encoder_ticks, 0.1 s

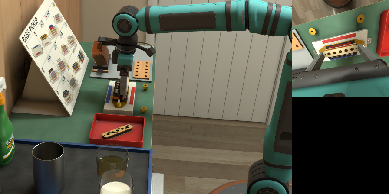R joints 8 -5 107 0 78 -11, 595 -72 67, 0 0 -100, -5 100 0, 104. Camera 448 1371 858, 4 -86 -50, -99 -9 7
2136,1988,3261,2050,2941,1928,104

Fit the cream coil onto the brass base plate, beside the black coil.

2137,1988,3269,2050,2933,1927,91
